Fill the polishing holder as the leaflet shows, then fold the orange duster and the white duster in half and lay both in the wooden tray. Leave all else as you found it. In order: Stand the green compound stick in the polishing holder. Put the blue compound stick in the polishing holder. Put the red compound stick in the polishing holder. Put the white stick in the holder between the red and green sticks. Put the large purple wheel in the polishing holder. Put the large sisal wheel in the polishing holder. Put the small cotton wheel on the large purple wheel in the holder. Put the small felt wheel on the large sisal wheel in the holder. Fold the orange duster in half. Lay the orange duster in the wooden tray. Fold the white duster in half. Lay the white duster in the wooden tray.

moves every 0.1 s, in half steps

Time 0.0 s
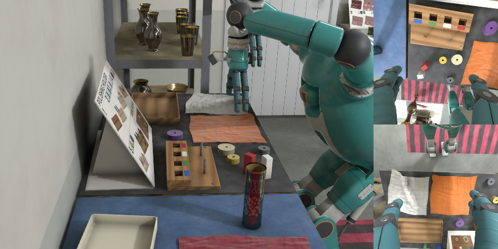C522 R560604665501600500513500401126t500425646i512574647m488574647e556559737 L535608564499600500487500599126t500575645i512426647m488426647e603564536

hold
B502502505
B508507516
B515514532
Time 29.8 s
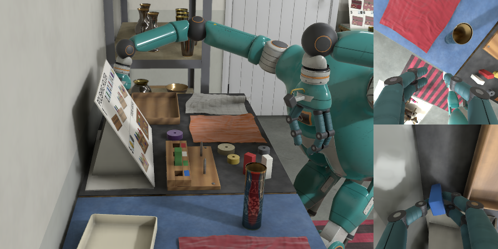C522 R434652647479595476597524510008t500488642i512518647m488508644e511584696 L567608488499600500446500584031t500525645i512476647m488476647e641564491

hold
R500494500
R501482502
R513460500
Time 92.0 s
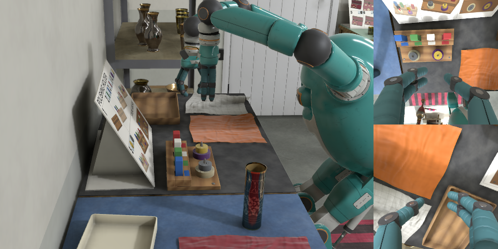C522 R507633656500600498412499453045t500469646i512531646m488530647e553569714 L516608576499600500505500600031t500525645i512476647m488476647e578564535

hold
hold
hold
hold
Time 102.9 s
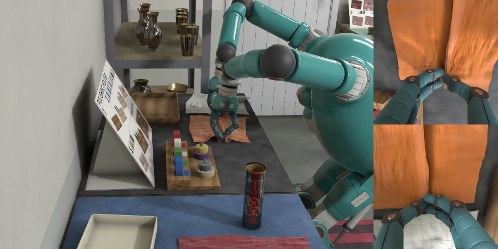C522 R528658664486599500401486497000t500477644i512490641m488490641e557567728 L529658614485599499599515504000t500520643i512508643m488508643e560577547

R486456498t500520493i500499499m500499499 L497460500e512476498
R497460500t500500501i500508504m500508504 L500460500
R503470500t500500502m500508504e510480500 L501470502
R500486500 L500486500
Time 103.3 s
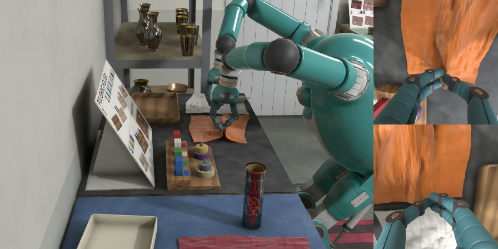C522 R527650664485599499401485497000t500482645i512498646m488498646e559563729 L529650614484599499599516504000t500519643i512508643m488508643e562573546

Rt500502501i500508501m500508501
R500502500t500504501
Rt500504500i500504500m500504500
Rt500505500
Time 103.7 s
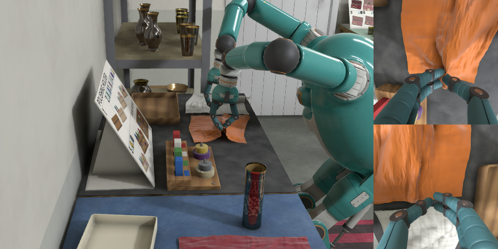C522 R527650664485599499401485497000t500486645i512503646m488503646e559563729 L529650614485599499599515504000t500519643i512508643m488508643e562573546

R504500499t500502500i500507501m500507501
R510504500t500501500 L500500500
R514504499500500497500t500497500i500509500m500509500
R516506500
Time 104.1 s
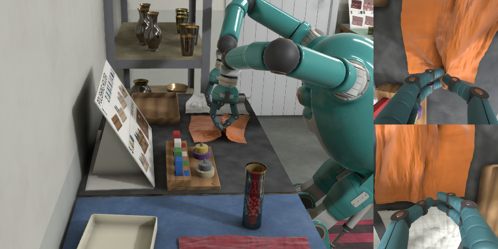C522 R530651664486599499401486497006t500487645i512511647m488511647e559562729 L529650614485599499599515504000t500519643i512508643m488508643e562573546

R517506499t500495500i500507500m500507500
R516506500500500497500
R516504500t500495500i500506500m500506500
R517506499500500497500
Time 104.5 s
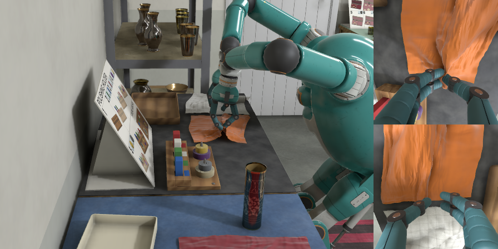C522 R533652664488599500401488497018t500482645i512517647m488517647e559563729 L529650614485599499599515504000t500519643i512508643m488508643e562573546

R516504497t500495500i500505500m500505500
R514504499500500497500
R516508500t500495500i500505500m500505500
R514514502500500497500
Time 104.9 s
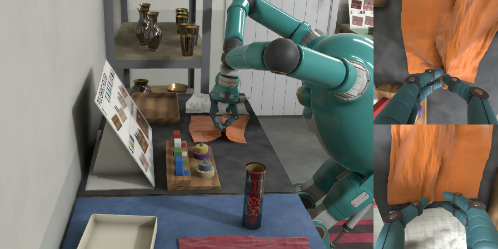C522 R537653664489599500401489497028t500477645i512522647m488522647e559563729 L529650614485599499599515504000t500519643i512508643m488508643e562573546

R507518499
R502520499
R497522500
R494522499
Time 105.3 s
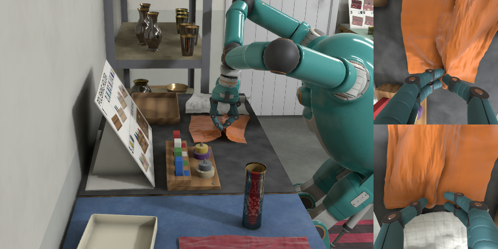C522 R537658664490599500401490497031t500475645i512524647m488524647e558565728 L529650614485599499599515504000t500519643i512508643m488508643e562573546

R494516499
hold
hold
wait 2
R494502499
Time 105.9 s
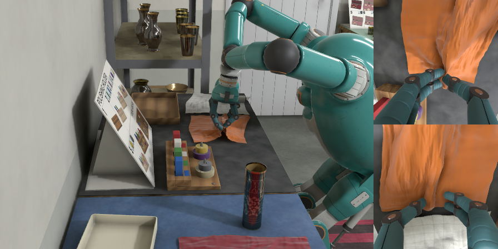C522 R536659664490599500401490497031t500475645i512524647m488524647e557566728 L529650614485599499599515504000t500519643i512508643m488508643e562573546

R487500500e500498497
R480500501500500503500e500498497
R474500500t500504500i500496500m500496500e499502498
R473500499t500505500i500495500m500495500e497504497
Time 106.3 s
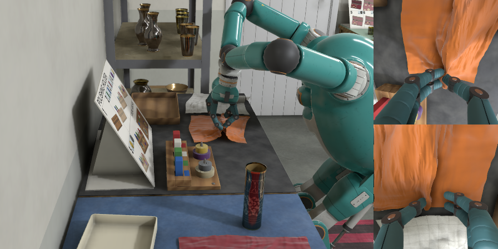C522 R533659664489599500401489497032t500473646i512523647m488523647e557566727 L529650614485599499599515504000t500519643i512508643m488508643e562573546

R473500499500500503500t500501500i500495500
R479502499t500503499i500495500m500495500
Rt500505498i500495500m500495500
Rt500504498i500495500m500495500
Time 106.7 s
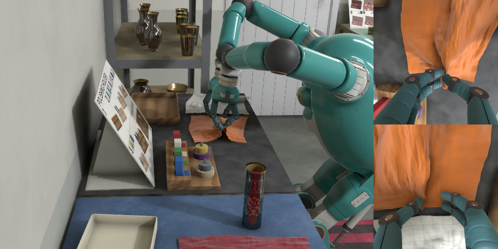C522 R530659664489599500401489497034t500466647i512517647m488517647e557567727 L529650614484599499599516504000t500519643i512508643m488508643e562573546

Rt500504499i500495500m500495500
Rt500502499i500495500m500495500
R494504499t500502499i500495500m500495500
Rt500502499i500495500m500495500
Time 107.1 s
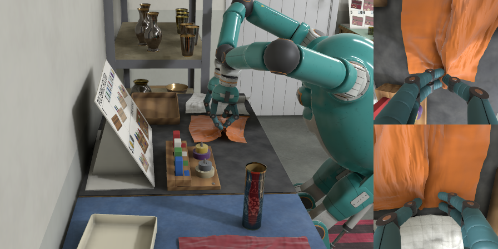C522 R529659664488599500401488497030t500464646i512512647m488512647e557567727 L529650614485599499599516504000t500519643i512508643m488508643e562573546

Rt500501500i500495500m500495500 L500500500
R497506500t500501500i500495500m500495500
Rt500501500i500495500m500495500
Rt500501500i500495500m500495500
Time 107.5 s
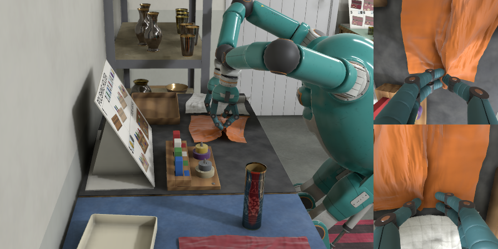C522 R529659664488599500401488497026t500463646i512506647m488506647e557567727 L529650614485599499599515504000t500519643i512508643m488508643e562573546

Rt500501500i500494500m500495500
Rt500503500i500498499m500498499
Rt500512498i500493496m500493496
Rt500522495i500487493m500487493
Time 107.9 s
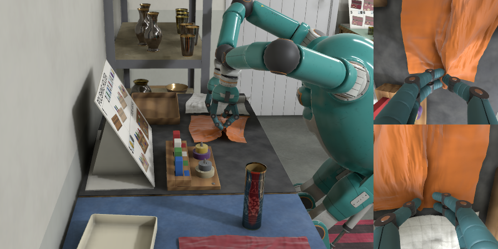C522 R529659664488599500401488497021t500463645i512501646m488501646e557567727 L529650614485599499599515504000t500519643i512508643m488508643e562573546

Rt500529492i500483491m500483491
Ri500487493
Rt500525492i500492496m500491496
Rt500524492i500496498
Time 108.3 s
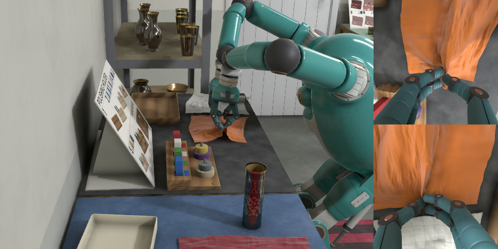C522 R531659664489599500401489496000t500472644i512485638m488485637e557567727 L529650614484599499599516504000t500519643i512508643m488508643e562573546

hold
hold
Rt500523492
hold
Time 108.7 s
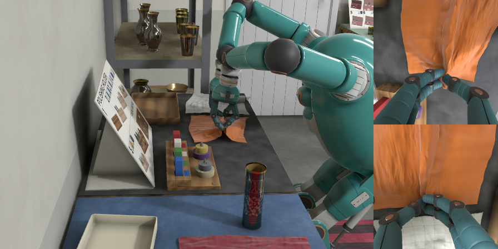C522 R531659664489599500401489496000t500473644i512485638m488484638e556567727 L529650614484599499599516504000t500519643i512508643m488508643e562573546

Ri500498499
R489498499t500527489i500495497m500496497 Lt500479491i500513491m500513491
R502492499t500529488i500493496m500494496 L507498499t500477489i500515490m500515490
R514482499t500529487m500494496 L517496502t500476488i500516489m500516489
R528474500i500492495 L522492502
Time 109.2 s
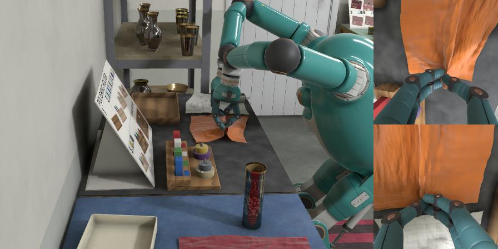C522 R532658664488599500401488497000t500480643i512487640m488484638e557566728 L531649615485599499599515504000t500519643i512508643m488508643e563573546

R540474501t500524489i500491493 L527492501
R544476503i500490492 L528490503
R544476503m500492495 L528490503
R541474503e518474506 L528490503
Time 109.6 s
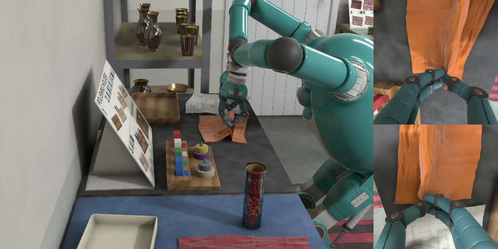C522 R541652664487599500401487497000t500486641i512487640m488486639e561561730 L537647615484599499599516504000t500519643i512508643m488508643e564571545

R542476502e518472506 L531490503
R544478503 L532488502
R544476503e510492512 L532486502
R542476502e505502519 L534486504
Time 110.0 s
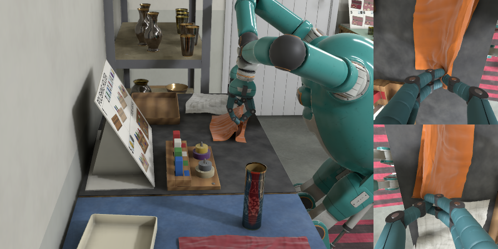C522 R550647665487599500401487497000t500487641i512487640m488486639e564557732 L544645616484599499599516504000t500519643i512508643m488508643e565569544

R541478503 L532488505
R538480503 L528490503
R532484502e506496508 L524490501
R518492501e499504506 L516494500
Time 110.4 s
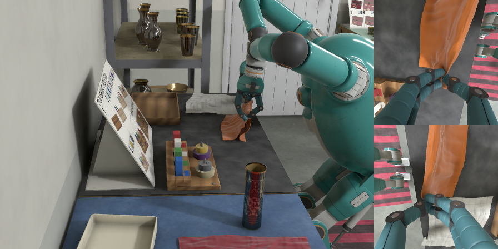C522 R559642665487599500401487497000t500487641i512487640m488486639e566555734 L550642616485599499599516504000t500519643i512508643m488508643e567568544

hold
R498500501
hold
hold
Ri500490493m500492495
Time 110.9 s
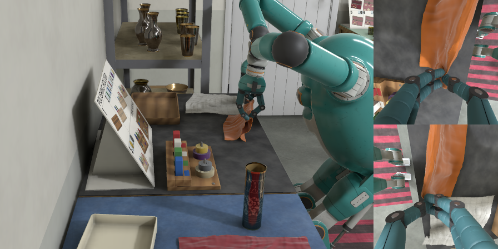C522 R559642665487599500401487497000t500487641i512487640m488486639e565556734 L551642616485599499599515504000t500519643i512508643m488508643e567567544

Rt500513495i500499498m500501500
Rt500503501i500517504m500518506
Rt500495504i500524505m500528507
Rt500492504i500523505m500524507
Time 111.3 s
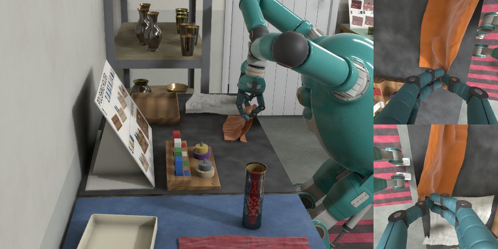C522 R559642665488599500401488497000t500486644i512502643m488503643e565556734 L551642616485599499599515504000t500519643i512508642m488508643e567567544

Rt500493503i500521505m500522506
Ri500512502m500511502
hold
Rt500497500i500505500m500505500
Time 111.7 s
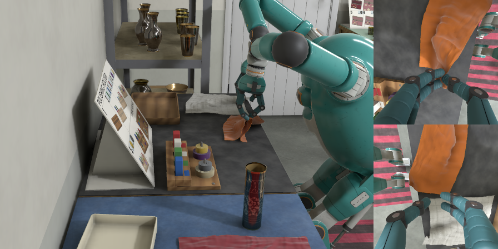C522 R559642665488599500401488497019t500481646i512517646m488518647e565556734 L551642616485599499599515504000t500519643i512508642m488508643e567567544

R503504500500500497500
R503508500499500496500t500496500i500504500m500504500
R503508500499500496500t500497500i500504500m500503500
R504508502501500494500t500496500i500504500m500504500
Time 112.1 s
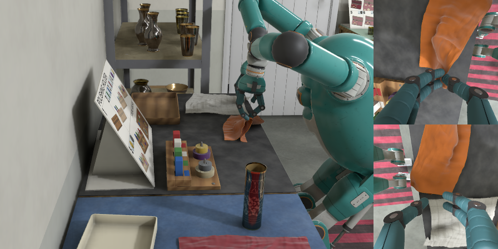C522 R560644665490600499401490497027t500477646i512522646m488522647e565557735 L551642616485599499599515504000t500519643i512508642m488508643e567567544

R506510501t500496500i500504500m500504500
R506510501500500497500i500504500m500504500
R504510502501500494500t500496500i500505500m500504500
R504510502501500494500m500504500
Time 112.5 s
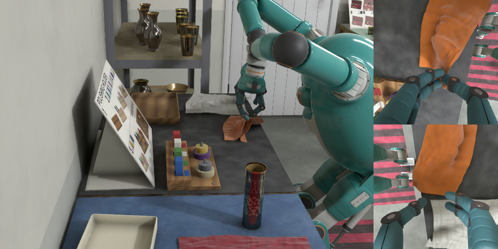C522 R561646666494600500400494497037t500472646i512527646m488526647e564559735 L551642616485599499599515504000t500519643i512508642m488508643e567567544

R503510500499500496500t500495500i500505500m500505500
R504510499499500496500
R504510502501500494500t500495500i500505500m500505500
R504514502
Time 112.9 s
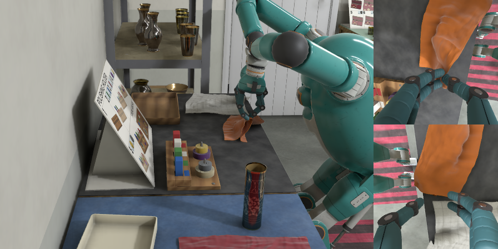C522 R562648666498600500400498497047t500468646i512532647m488532647e563560735 L551642616485599499599515504000t500519643i512508642m488508643e567567544

R503522500500500497500t500497500i500503500m500503500
R502528499t500498500
R500532500
R500534500
